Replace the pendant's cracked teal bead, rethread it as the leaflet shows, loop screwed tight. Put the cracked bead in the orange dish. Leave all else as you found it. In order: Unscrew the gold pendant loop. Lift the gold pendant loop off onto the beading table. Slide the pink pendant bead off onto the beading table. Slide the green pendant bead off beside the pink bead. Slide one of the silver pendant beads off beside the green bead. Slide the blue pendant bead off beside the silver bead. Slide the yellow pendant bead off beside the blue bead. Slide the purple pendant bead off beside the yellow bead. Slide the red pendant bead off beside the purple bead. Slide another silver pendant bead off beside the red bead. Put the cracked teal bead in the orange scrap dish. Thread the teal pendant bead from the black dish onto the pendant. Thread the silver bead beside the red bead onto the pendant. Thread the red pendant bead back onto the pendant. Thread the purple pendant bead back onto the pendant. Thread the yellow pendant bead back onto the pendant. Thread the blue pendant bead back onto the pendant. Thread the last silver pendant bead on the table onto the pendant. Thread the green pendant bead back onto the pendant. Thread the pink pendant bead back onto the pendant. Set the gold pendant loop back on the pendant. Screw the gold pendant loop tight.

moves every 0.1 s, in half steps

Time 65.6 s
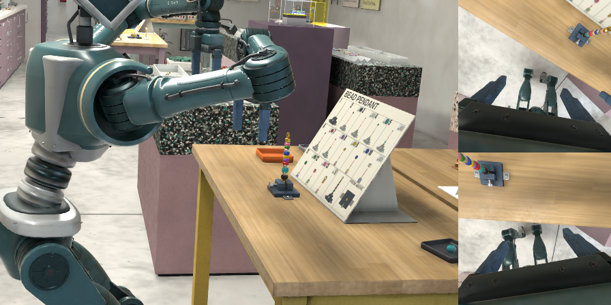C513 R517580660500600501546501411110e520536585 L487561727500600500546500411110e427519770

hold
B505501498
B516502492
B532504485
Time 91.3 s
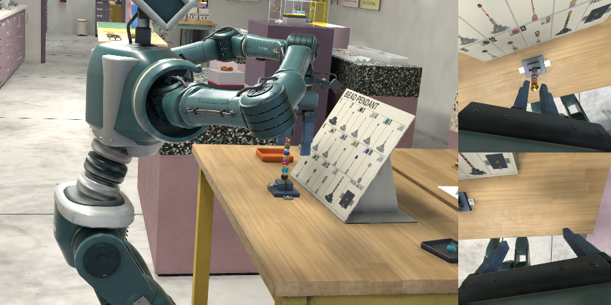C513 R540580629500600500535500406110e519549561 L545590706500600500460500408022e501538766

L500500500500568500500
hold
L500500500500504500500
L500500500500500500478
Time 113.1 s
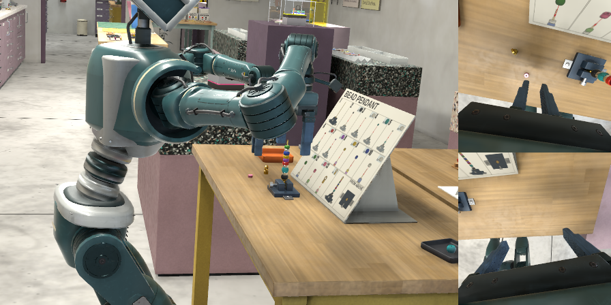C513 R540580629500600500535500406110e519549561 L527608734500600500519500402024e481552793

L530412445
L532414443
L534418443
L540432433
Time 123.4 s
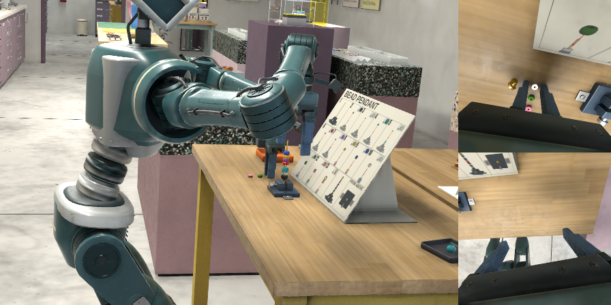C513 R540580629500600500535500406110e519549561 L537628743500600500519500402024e482562792

L502444491
L504422481
L506410466
L508410454
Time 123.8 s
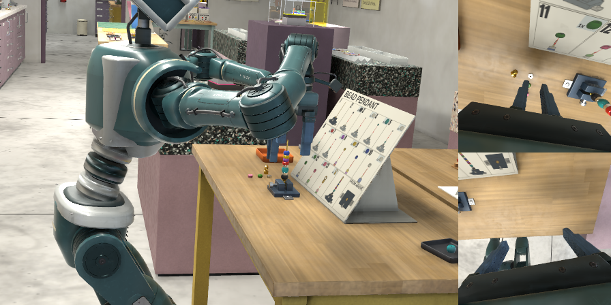C513 R540580629500600500535500406110e519549561 L538613740500600500519500402024e484555791

L510410445e531450468
L512410443
L511412441
L511418439
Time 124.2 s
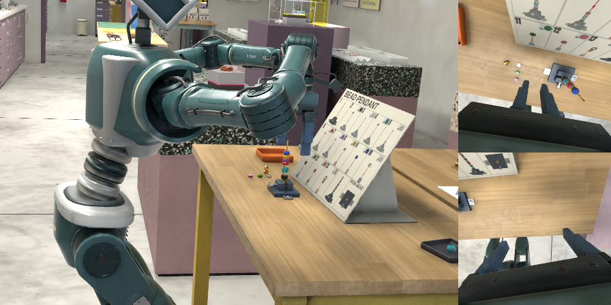C513 R540580629500600500535500406110e519549561 L540594728500600500519500402024e491545783

L513434428500500500503
L516458413
L514496414
L513536428
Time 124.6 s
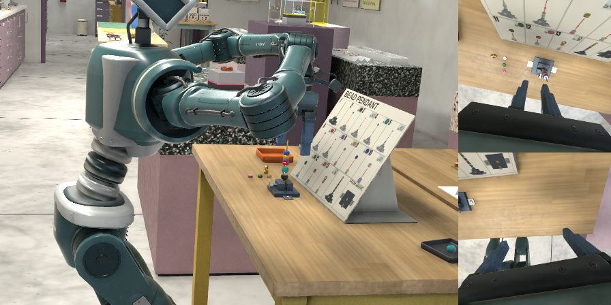C513 R540580629500600500535500406110e519549561 L543585711500600501519501402027e499540771

L508562456
L504570481
L501562496
L500548502
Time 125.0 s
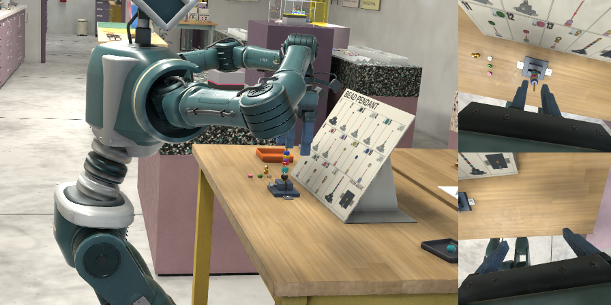C513 R540580629500600500535500406110e519549561 L544598705500600501519501402027e503546767

L500528500
L500512500
hold
hold
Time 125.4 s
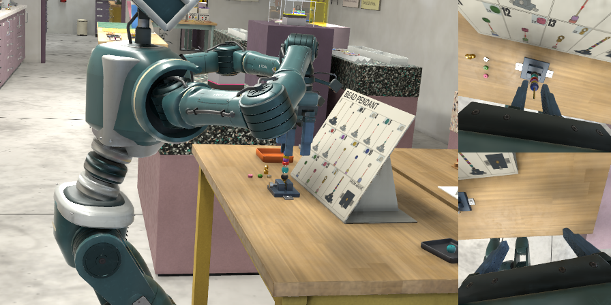C513 R540580629500600500535500406110e519549561 L544602705500600500519500402027e503548767

L500500500498500500486
hold
hold
hold
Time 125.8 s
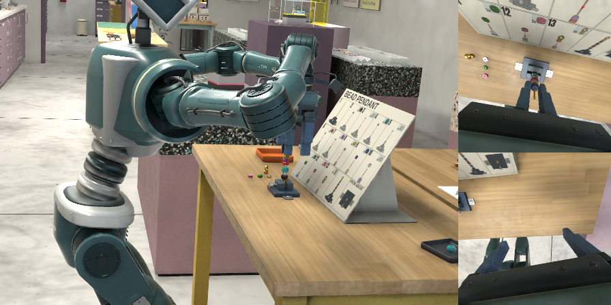C513 R540580629500600500535500406110e519549561 L544602706500600500519500402016e502549768

hold
L500498500500500500495
hold
hold
hold
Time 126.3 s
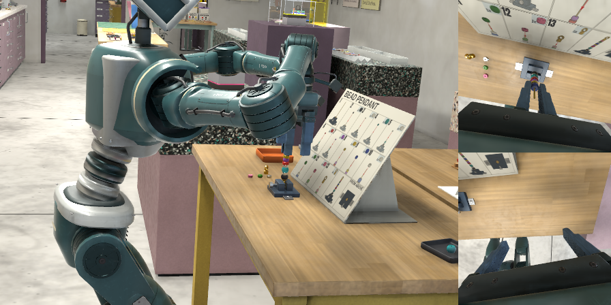C513 R540580629500600500535500406110e519549561 L544602706500600500519500402016e502549768

L500480500
L500458500e497470496
L500436500
L499424504
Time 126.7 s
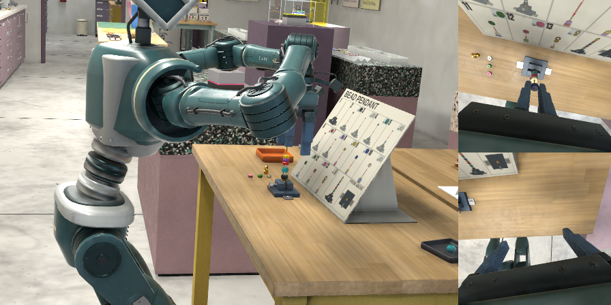C513 R540580629500600500535500406110e519549561 L544594706500600500519500402016e502544767

L501420524
L500430553502500500500
L499470582
L499516594
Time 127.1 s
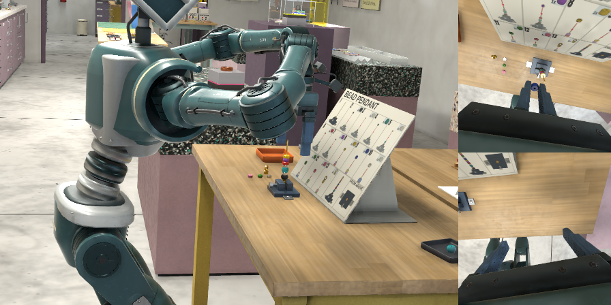C513 R540580629500600500535500406110e519549561 L544581715500600500519500402016e497538772

L501560589
L502586573
L500598563
L501600559
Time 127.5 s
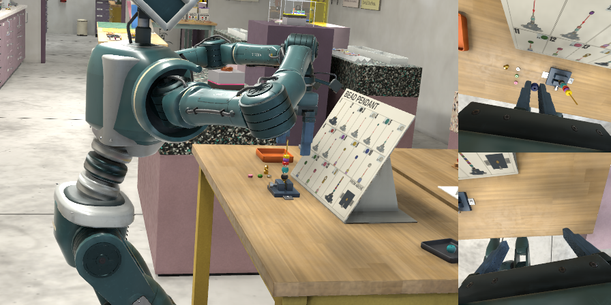C513 R540580629500600500535500406110e519549561 L544597732500600500519500402016e491548784

L499600557
L500598555
L500590543
L501582528e486530513
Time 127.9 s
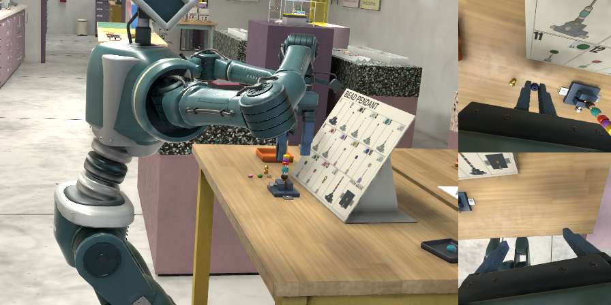C513 R540580629500600500535500406110e519549561 L544617743500600500519500402016e486558789

L501562514
L501544506
L500526500
L500516498
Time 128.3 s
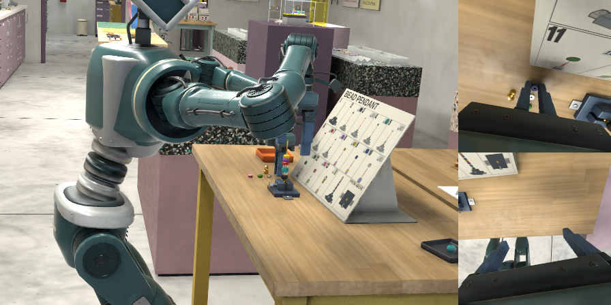C513 R540580629500600500535500406110e519549561 L544628745500600500519500402016e486562790

hold
hold
hold
L500500500500500500511
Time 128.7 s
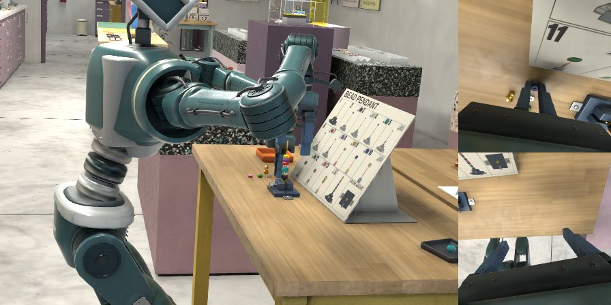C513 R540580629500600500535500406110e519549561 L544628744500600500519500402016e486562789

hold
hold
hold
L500488500
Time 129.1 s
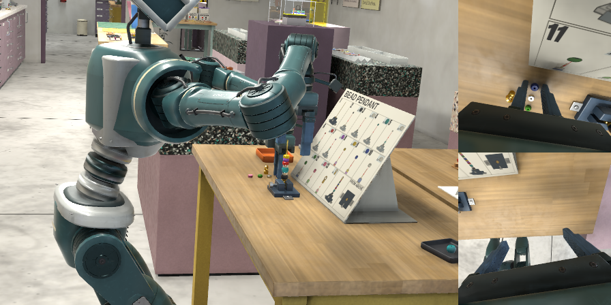C513 R540580629500600500535500406110e519549561 L544628744500600500519500402027e486562789

L500468500
L499444494
L498422480
L502410465
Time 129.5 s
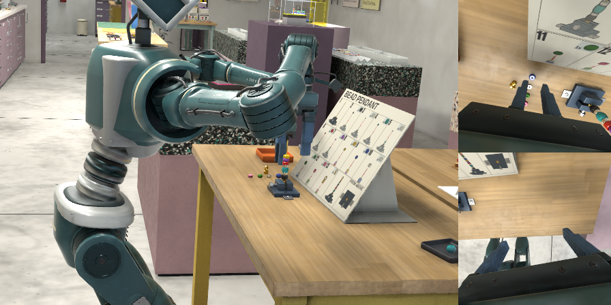C513 R540580629500600500535500406110e519549561 L544615742500600500519500402027e486557789

L501410451
L499412443
L499412441
L501412439
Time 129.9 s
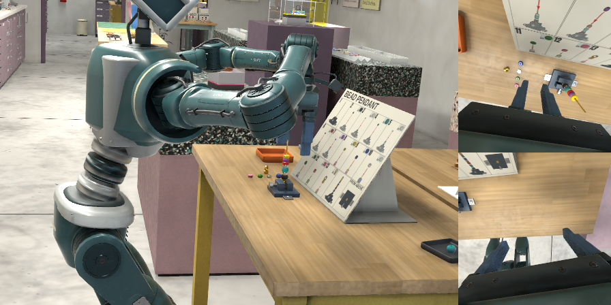C513 R540580629500600500535500406110e519549561 L544597730500600500519500402027e491549784

L500416437
L500434427e529456450
L499458411
L500496413
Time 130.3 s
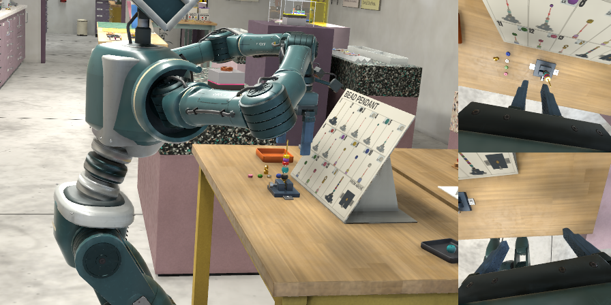C513 R540580629500600500535500406110e519549561 L544585714500600500519500402027e497540773

L500536427
L502566457
L501578482
L499570496
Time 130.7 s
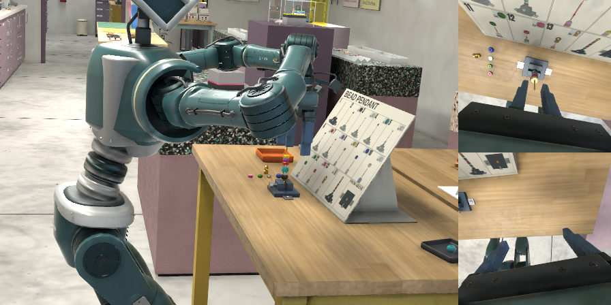C513 R540580629500600500535500406110e519549561 L544598706500600501519501402027e502545767

L500556500
L500536500
L500516500
hold
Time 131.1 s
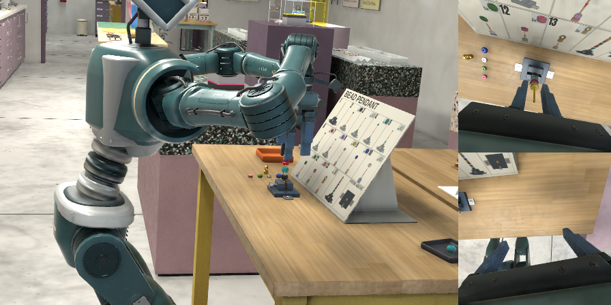C513 R540580629500600500535500406110e519549561 L544604706500600500519500402027e503549767

hold
L500500500500500500485
hold
hold
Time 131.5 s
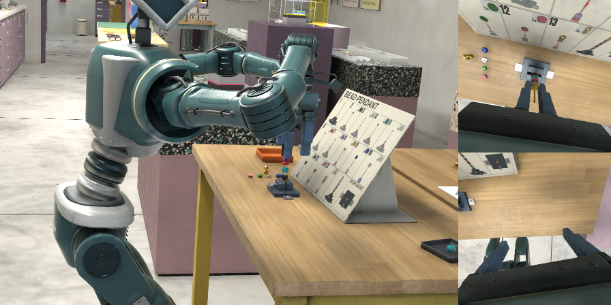C513 R540580629500600500535500406110e519549561 L544604706500600500519500402015e503549768

hold
hold
L500500500500500500495
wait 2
L500476500
L500450500
L500424500
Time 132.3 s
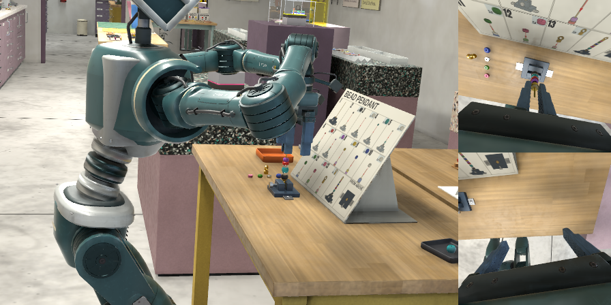C513 R540580629500600500535500406110e519549561 L544599706500600500519500402015e502547767

L501412504
L502414522
L502432544
L504470573
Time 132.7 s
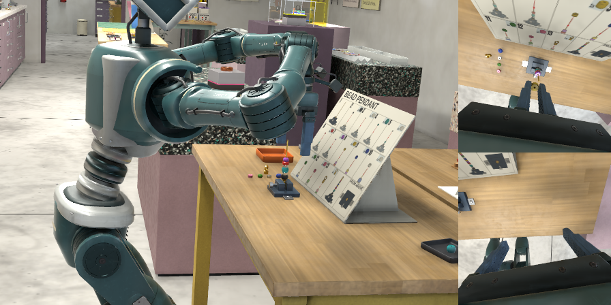C513 R540580629500600500535500406110e519549561 L545583710500600500519500402015e500539769

L507512588
L505560578e471528552
L505588556
L503602538
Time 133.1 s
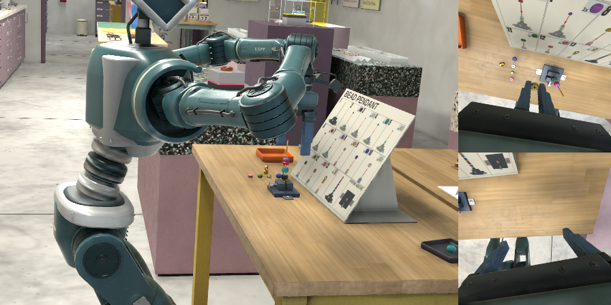C513 R540580630500600500535500406110e519549561 L546592725500600500519500402015e494544779

L503606536
L502604534
L502602532
L500590522
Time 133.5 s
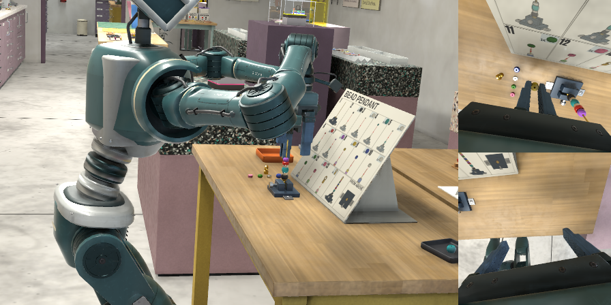C513 R540580629500600500535500406110e519549561 L546614733500600500519500402015e492555784

L501576514
L501558506
L500542502
L500526500
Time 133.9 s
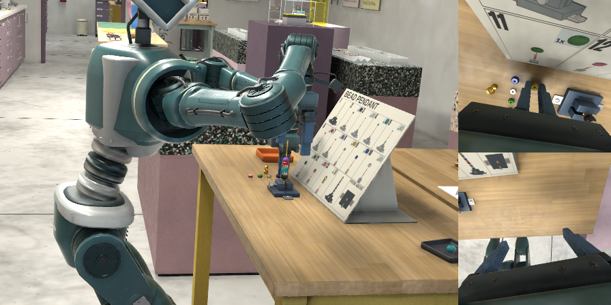C513 R540580629500600500535500406110e519549561 L546627734500600500519500402015e491562784

L500512500
L500504500
hold
hold
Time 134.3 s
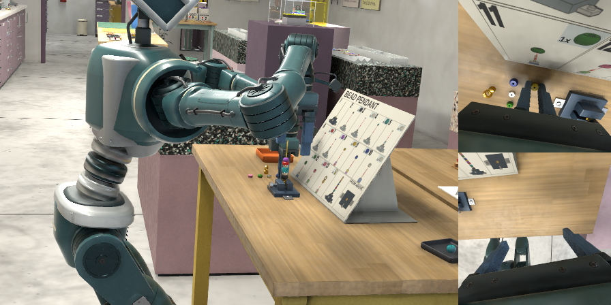C513 R540580629500600500535500406110e519549561 L546628734500600500519500402015e491563784

L500500500498500500511
hold
hold
hold
L500496500
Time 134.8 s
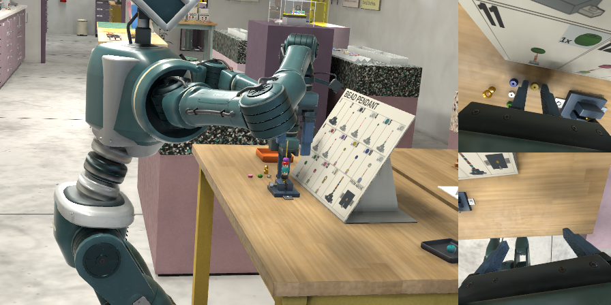C513 R540580629500600500535500406110e519549561 L546628734500600500519500402026e491563784

L500476500
L500450498
L500422488
L498402478
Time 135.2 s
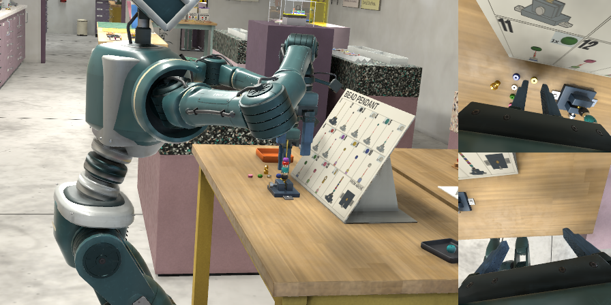C513 R540580629500600500535500406110e519549561 L546619734500600500519500402026e491559784

L498390468
L497392464e514440477
L498392460
L497398454
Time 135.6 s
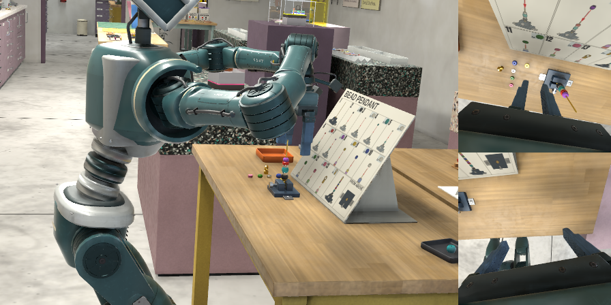C513 R540580629500600500535500406110e519549561 L546596726500600500519500402026e494547780

L495420432
L493454412
L496504413
L495550432
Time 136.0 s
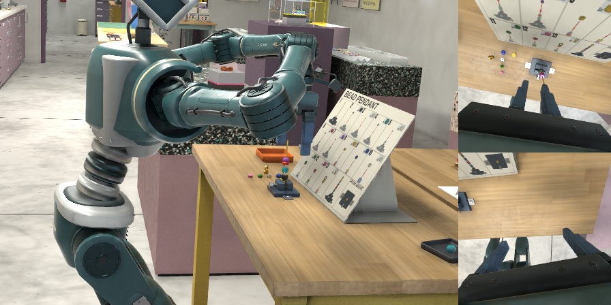C513 R540580629500600500535500406110e519549561 L545586710500600500519500402026e500541769

L498582466500500500500
L500588488
L500578498
L500558500
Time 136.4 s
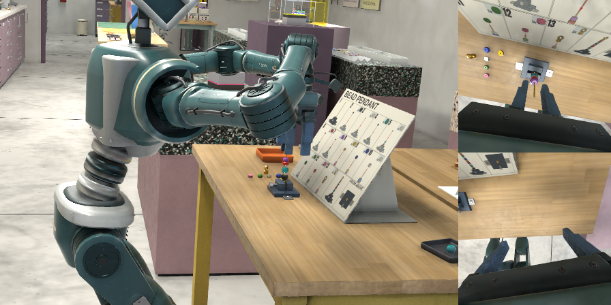C513 R540580629500600500535500406110e519549561 L544603706500600500519500402026e503549767

L500530500
hold
L500500500
L500500500500500500485
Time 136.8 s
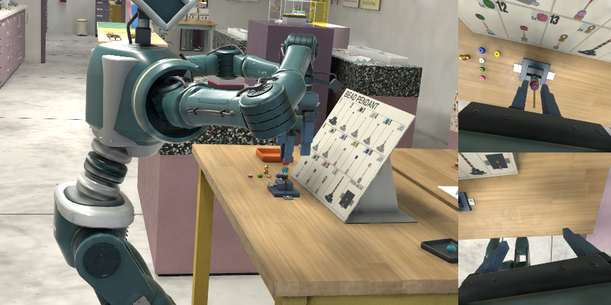C513 R540580629500600500535500406110e519549561 L544607706500600500519500402026e503551768

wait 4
L500500500500500500495
hold
hold
L500472500
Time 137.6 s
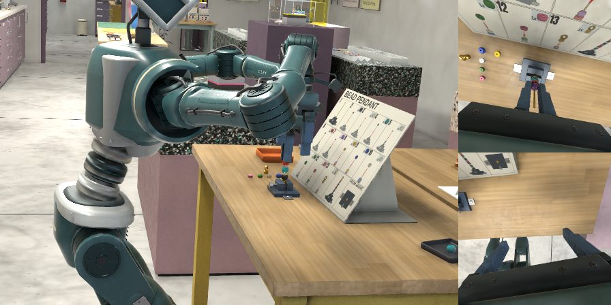C513 R540580629500600500535500406110e519549561 L544607706500600500519500402015e503551768

L500440500
L500412500
L499402504e493444493
L496408521
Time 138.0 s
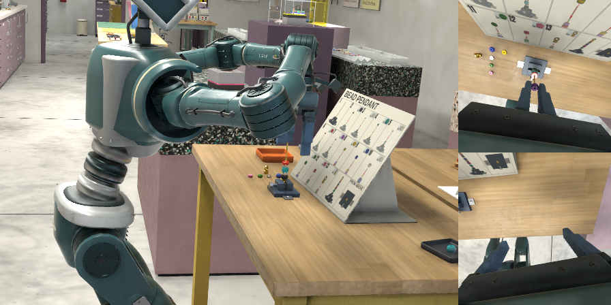C513 R540580629500600500535500406110e519549561 L544591706500600500519500402015e502543767

L492428544
L488470574
L484514587
L486560576
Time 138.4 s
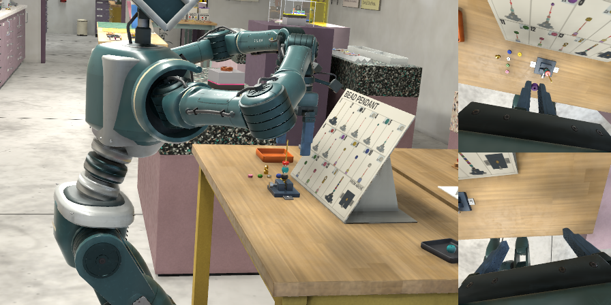C513 R540580629500600500535500406110e519549561 L542583719500600500519500402015e495540777

L492586552
L493604538
L494606532
L494606532
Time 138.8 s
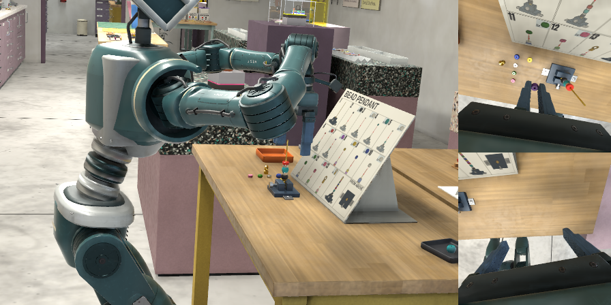C513 R540580629500600500535500406110e519549561 L540603728500600500519500402015e491551784

L495602529
L498590521e490536512
L498574513
L499556504
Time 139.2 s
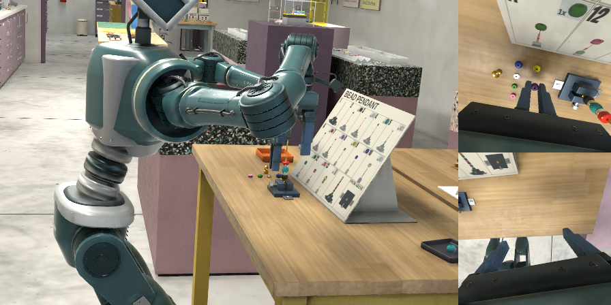C513 R540580629500600500535500406110e519549561 L539622733500600500519500402015e489559787

L498542502
L500526500
L500514500
hold
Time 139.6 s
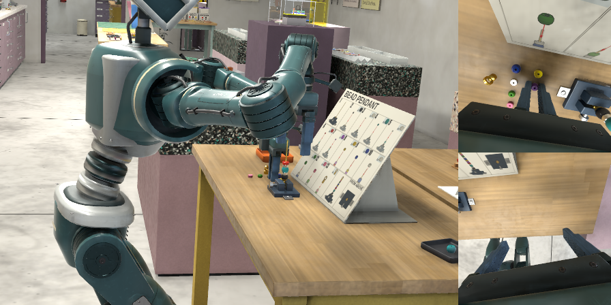C513 R540580629500600500535500406110e519549561 L539628733500600500519500402015e488562787

hold
hold
L500500500500500500511
hold
hold
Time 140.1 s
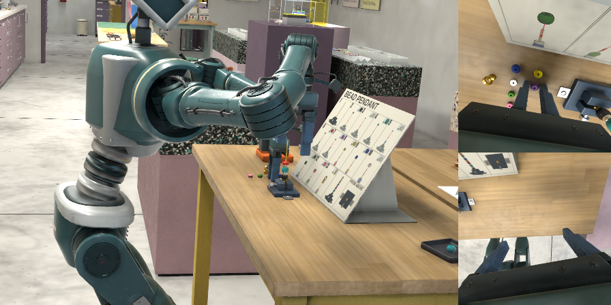C513 R540580629500600500535500406110e519549561 L539629733500600500519500402026e488562787

hold
L500486500
L500464500
L501436494
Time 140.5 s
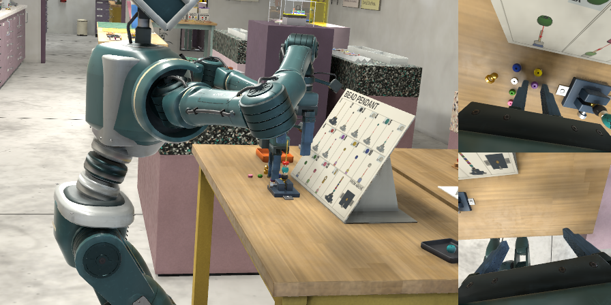C513 R540580629500600500535500406110e519549561 L539625733500600500519500402026e488561787

L503412485
L505394475
L506388468
L505390464
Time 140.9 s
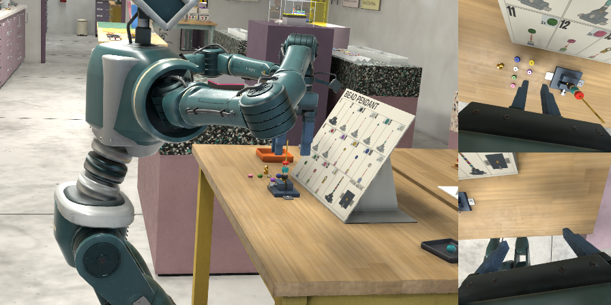C513 R540580629500600500535500406110e519549561 L540605729500600500519500402026e491551785

L507394460
L510408445
L514434422e537454436
L516478412500502500503
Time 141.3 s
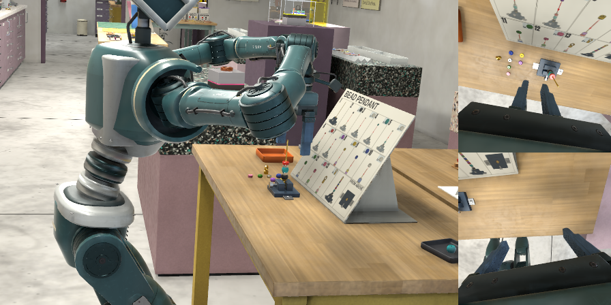C513 R540580630500600500535500406110e519549561 L542586717500600500519500402026e496541775

L514528424
L511570449
L504594477
L501592496
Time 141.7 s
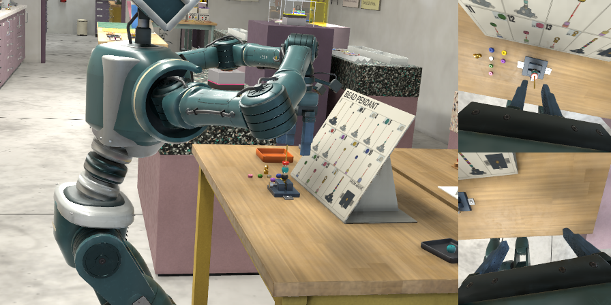C513 R540580629500600500535500406110e519549561 L544597705500600500518500402029e502546767

L500578500
L500550500
L500522500
hold
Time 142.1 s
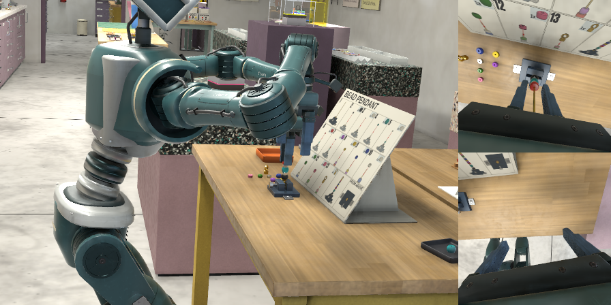C513 R540580629500600500535500406110e519549561 L544609705500600500518500402029e503552768

hold
L500500500500500500485
hold
hold
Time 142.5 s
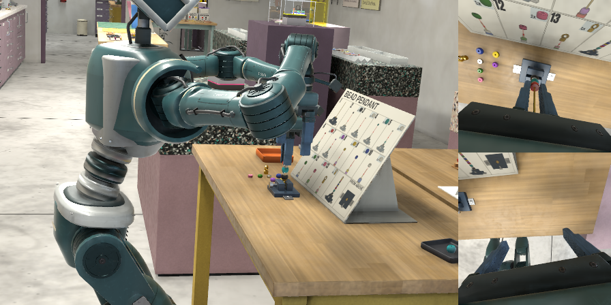C513 R540580629500600500535500406110e519549561 L544609706500600500518500402018e503552768

hold
hold
L500500500500500500495
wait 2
L500482500
L500462500
L500442500
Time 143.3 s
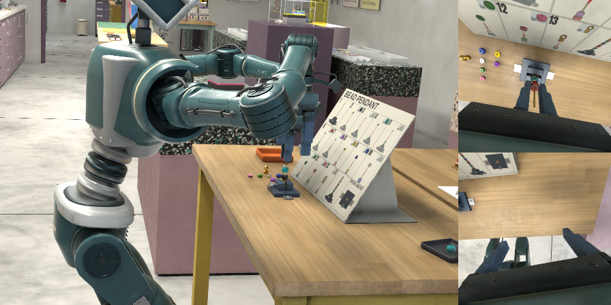C513 R540580629500600500535500406110e519549561 L544605706500600500518500402017e503550768

L500432500
L500422500
L499422504
L490426520
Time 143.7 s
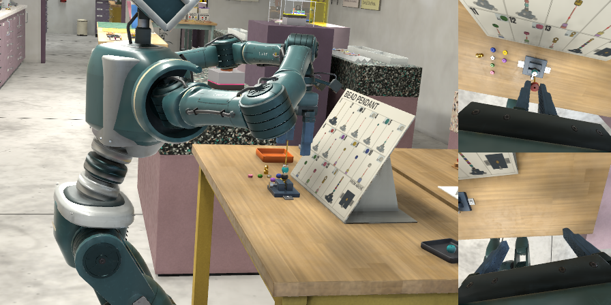C513 R540580629500600500535500406110e519549561 L544590706500600500518500402017e502543767

L482436542
L470468567
L464514580
L468558569e459530565
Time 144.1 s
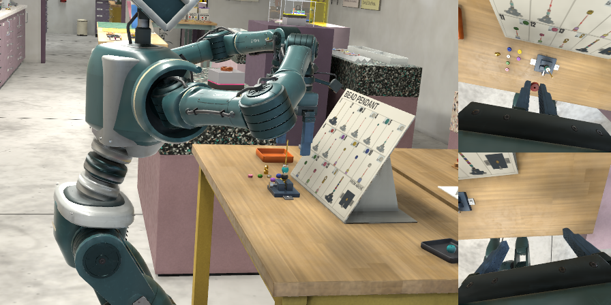C513 R540580629500600500535500406110e519549561 L539583718501600500518500402017e494541777

L477588551e469538549
L483604538
L486606533
L486604531
